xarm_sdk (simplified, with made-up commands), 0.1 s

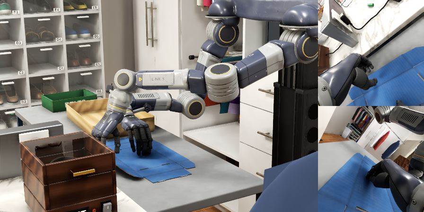R 487 -67 872, 2 49 -87, -1 87 49, 0, tips 15 57 119, 24 50 123, 4 54 125, -12 51 122, -28 53 110. L 629 -34 904, -23 0 -97, -97 -1 23, 29, tips 15 -24 124, 21 -70 125, 4 -65 124, -12 -71 121, -28 -72 109. Base. Camera 1221 1448 1466, -45 -86 -25, -88 47 -2
right.set_servo_cartesian([487.5, -66.9, 871.7, 150.8, 1.2, 179.9])
right.set_gripper_position(0)
right.move_thumb(14.7, 56.7, 119.2)
right.move_index(24.1, 50.0, 123.0)
right.move_middle(3.6, 53.6, 124.7)
right.move_ring(-12.2, 50.7, 121.7)
right.move_little(-28.0, 53.4, 109.6)
left.set_servo_cartesian([628.8, -34.5, 903.8, 167.0, 0.1, -89.6])
left.set_gripper_position(255)
left.move_thumb(14.7, -23.7, 124.5)
left.move_index(20.8, -70.2, 125.3)
left.move_middle(4.2, -64.9, 124.1)
left.move_ring(-12.0, -70.8, 121.5)
left.move_little(-27.9, -72.4, 109.3)
base.move(0.0, 0.0, 0.0)

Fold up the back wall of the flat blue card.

right.set_servo_cartesian([483.4, -64.5, 857.2, 151.9, 0.0, 180.3])
right.move_thumb(11.1, 42.1, 123.3)
right.move_index(24.3, 50.8, 123.4)
right.move_middle(4.2, 50.3, 124.6)
right.move_ring(-12.2, 51.2, 121.8)
right.move_little(-28.0, 53.3, 109.6)
left.set_servo_cartesian([632.9, -29.3, 897.4, 167.9, 0.0, -89.7])
left.set_gripper_position(278)
left.move_thumb(14.8, -23.6, 124.5)
left.move_index(20.8, -70.5, 125.5)
left.move_middle(4.3, -69.8, 125.2)
left.move_little(-27.8, -72.2, 109.3)
base.move(0.0, -0.1, 0.0)
